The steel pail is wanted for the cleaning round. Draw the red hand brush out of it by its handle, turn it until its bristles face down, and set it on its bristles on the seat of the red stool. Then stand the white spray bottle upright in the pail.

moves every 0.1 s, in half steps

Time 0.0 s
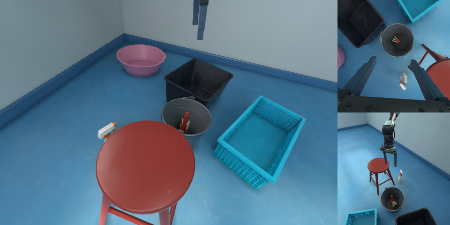C546 R528543389516597518508517402080e450455356

hold
R503502502500504497500
R508506509498510493500
R512510514495518489500
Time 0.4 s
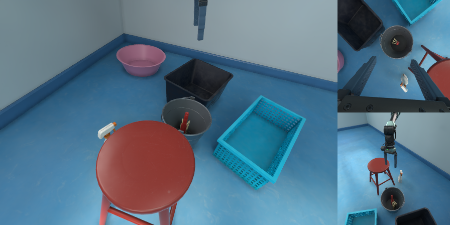C546 R529544390520597516504515401080e450456356

R517514517495524484500
R521514518493526482500
R522514521491528481500
R522514521491530481500
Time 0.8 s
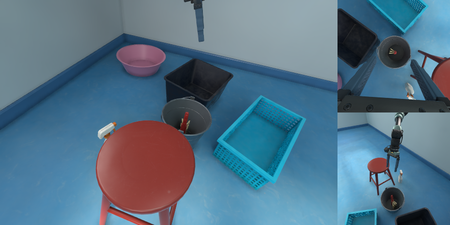C546 R534547394535593505485511402080e446464359

R521514518490528483500
R518512516491524486500
R513508512492520487500
R508504506494512491500
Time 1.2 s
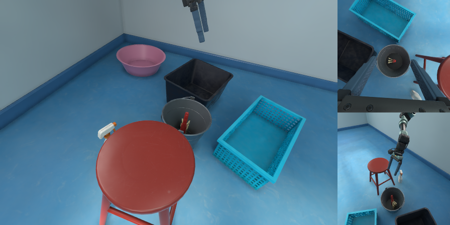C546 R537549398545589492469508405080e445476365

hold
R500502500
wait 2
R500502500
R500506500e499510502
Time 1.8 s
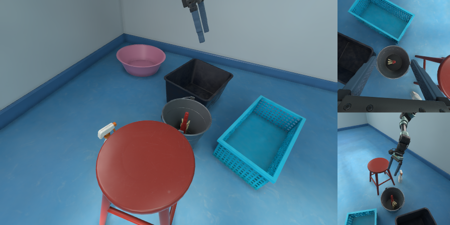C546 R537550397545589492469507405080e444477366

R500514500e499518502
R500520500e500522500
R500528500e501526498
R500534500e500534500
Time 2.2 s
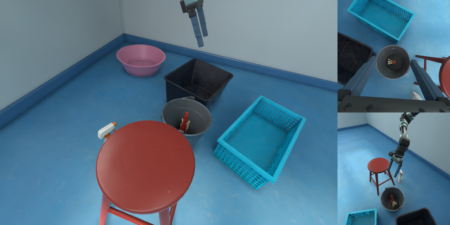C546 R537555398545589492469507405080e444482366

R500540500e500540500
R500546500e502544501
R500550500e500546503
R500550500e500544503
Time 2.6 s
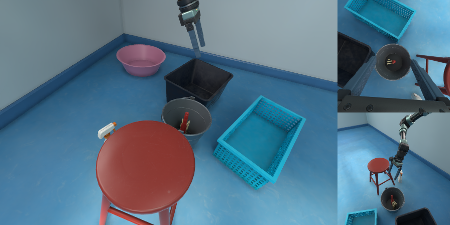C546 R537565398545589492469507405080e444491367

R500544500e500540500
R500538500e500540500
R500538500e500540500
R500540500e500540500
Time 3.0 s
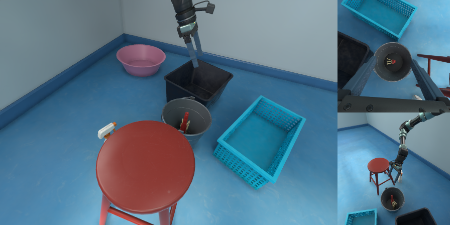C546 R537574397545589492469507405080e444500367

R500540500e502540501
R500538500e500540500
R500540500e500540500
R500540500e500540500
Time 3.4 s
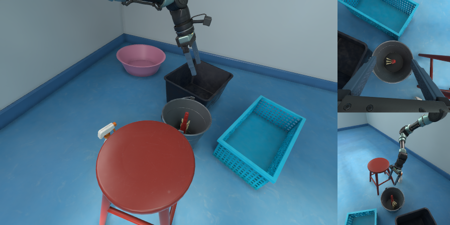C546 R537583397545589492469507405080e444509367

R500538500e500540500
R500540500e500540500
R500540500e500540500
R500538500e500540500
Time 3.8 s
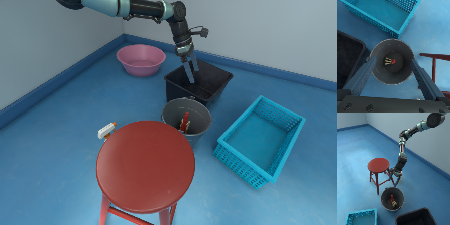C546 R537592397545589492469507405080e444518367

R500542500e502542501
R500542500e502542501
R499538502e501540498
R500540500e501542498
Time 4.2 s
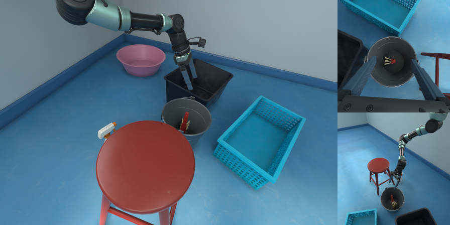C546 R537601398545589492469507405080e444528367

R500544500e502544501
R500544500e502544501
R500544500e500542500
R500542500e502542501
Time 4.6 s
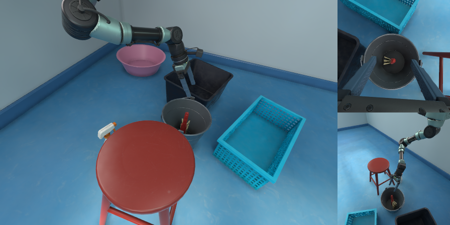C546 R537611397545589492469507405080e444537367

R500542500e502542501
R500540500e500542500
R500540500e500542500
R500540500e500542500
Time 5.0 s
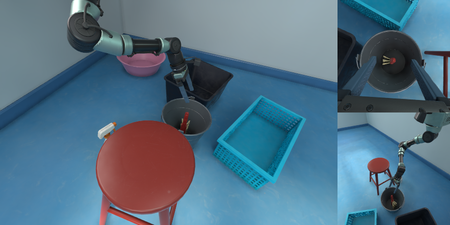C546 R537620398545589492469507405080e444547367

R500540500e500542500
R500542500e500542500
R500542500e500542500
R500542500e500542500
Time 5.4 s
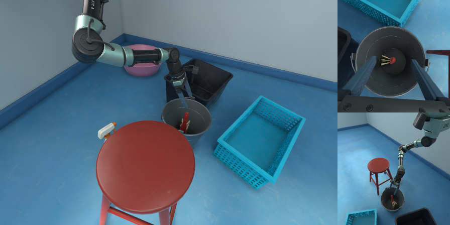C546 R537630397545589492469507405080e444556367

R500540500e500540500
R500538500e501538498
R500532500e501538498
R500524500e500532497
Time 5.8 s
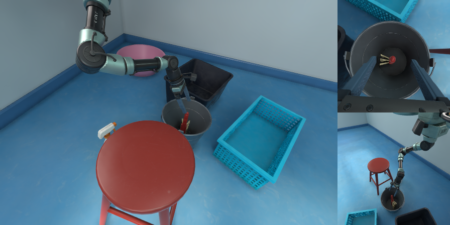C546 R537638398545589492469507405080e444565367

R500518500e501520498
R500512500e500510500
hold
hold
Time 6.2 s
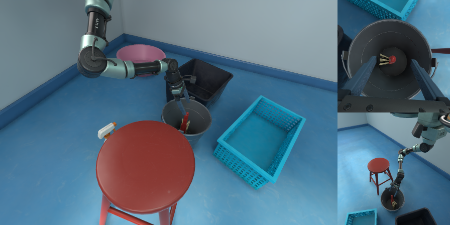C546 R537640398545589492469507405080e444568366

R500504500500500500493
R503520500
R507538500502500501487
R510554503
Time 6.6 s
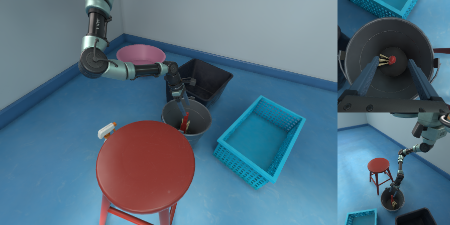C546 R538645398545589492469507405066e445569368

R512564501499500502494
R511570498
R510570500
R510562500
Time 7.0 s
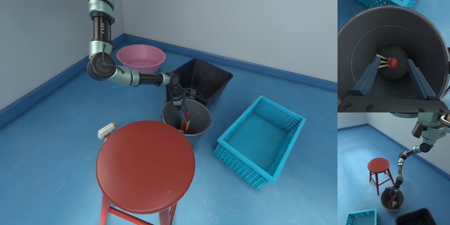C546 R541660398544589492469507405060e449575373

R508552499
R510538497
R507526498
R503512500
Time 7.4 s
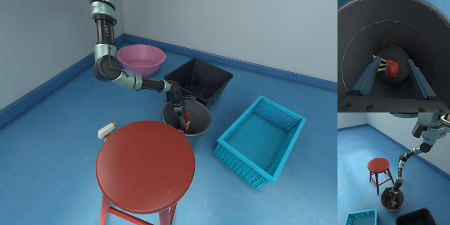C546 R543669397544589492469507405060e452578376

hold
R500500500
hold
R500500500500500500460
R500500500500500500460
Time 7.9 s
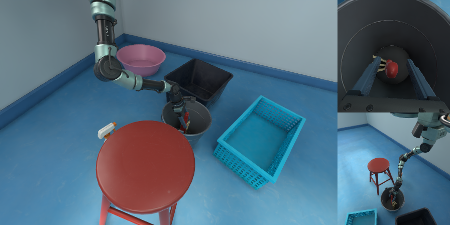C546 R543669397544589492469507405055e452579377

R500500500500500500460
R500500500500500500460
hold
hold
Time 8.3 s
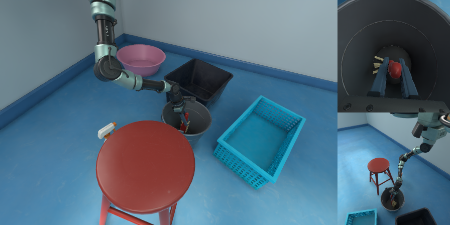C546 R543669397545589492469507405022e452579377

R500500500
R501490498
R501476498
R500462500
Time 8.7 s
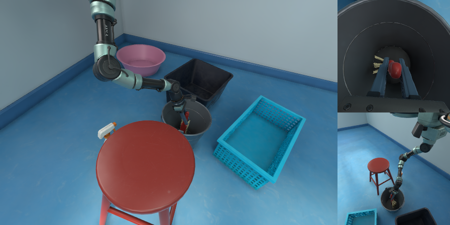C546 R543666397544589491469506405022e452578376

R500456503
R500460500
R501470498
R501484498
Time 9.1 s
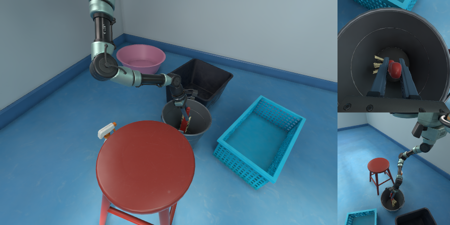C546 R543658397544589492469507405022e451575373

R500494500
hold
hold
R500476500
R501450498500502500500
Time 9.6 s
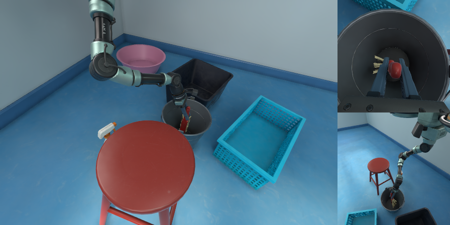C546 R543656397544589492469507405022e450574372

R500428497497502500500
R498412496493502502500
R499400494489504505500
R499396492486504505500
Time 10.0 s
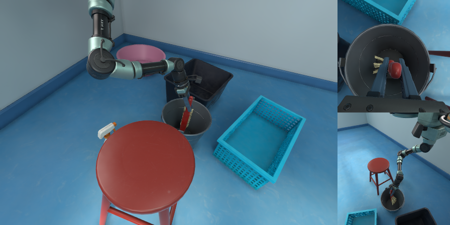C546 R542637396542590486466501406022e451569367

R497394488482506504500
R495394484478508506500
R491396478476508509500e561440475
R490396473475508511500e574404467
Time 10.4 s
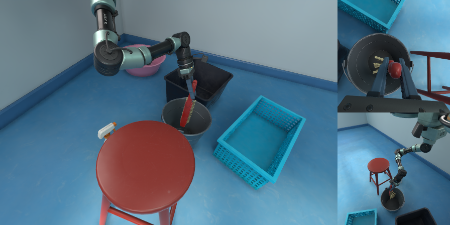C546 R541614393535588470462484409022e461559363

R488396469472510511500e577380470
R487396463471510513500e572370483
R484396458469510515500e558360493
R482396454469510515500
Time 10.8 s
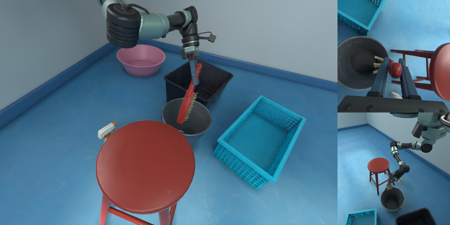C546 R537591385524583449459461418022e476531358

R481398451469510515500e531356518
R479402447471510516500e520334530
R475406442471510516500e504370532
R471422439470510518500
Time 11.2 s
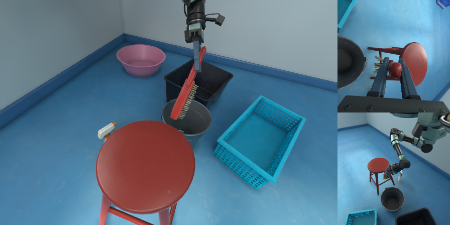C546 R533570373510571430459439432022e479501363

R468446432470510518500e491466508
R466470425471510519500e493494500
R465498420470512520500e501506498
R466522418472512521500e512508504
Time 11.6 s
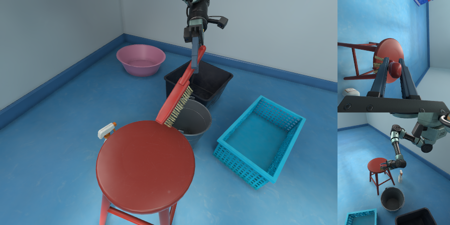C546 R525563357495554416465420451022e478497364

R468534419472510521500e519514504
R468538422472510521500
R468542425473510523500
R472546427475510524500
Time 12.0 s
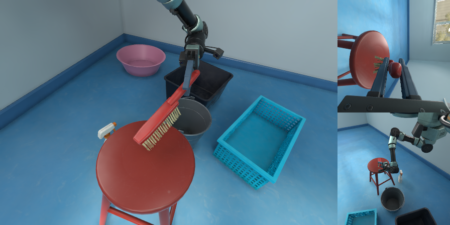C546 R518571339480533408476407472022e482503364

R474550431476508522500
R476552438477508521500
R481550451483506517500
R486548465488504513500
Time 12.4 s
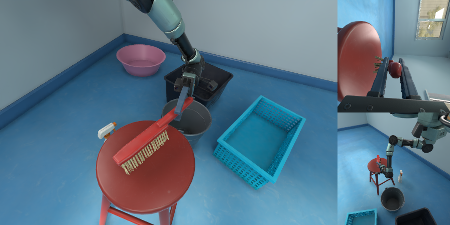C546 R513582325470514405489401489022e487516365

R491542476491504508500
R495534484494502505500
R497526490496500505500
R498520496498500503500
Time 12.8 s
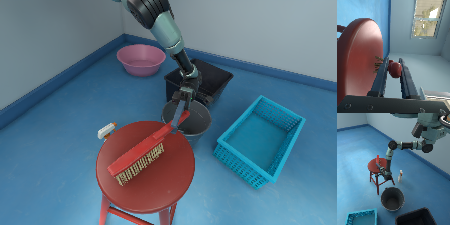C546 R512590321468508406494400494022e490524366

R498514499
R500510500
R500506500499500502500
hold
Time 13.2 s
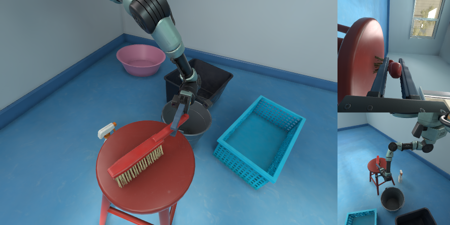C546 R511592321468506405495400495022e491527366

hold
R500502500501500498536
R500500500
hold
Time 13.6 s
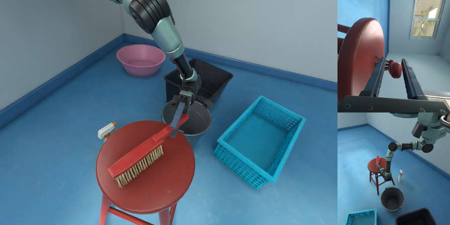C546 R511592321468507405494400495043e490527366

hold
hold
hold
hold
R494496515502500501500
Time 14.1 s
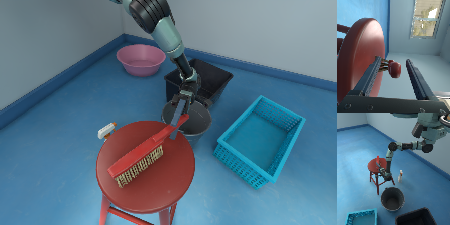C546 R511592321468507406494400495058e490527366

R484492533503498502503
R472488549507496500500
R462486562512494501500
R455484561519492504500e488444493
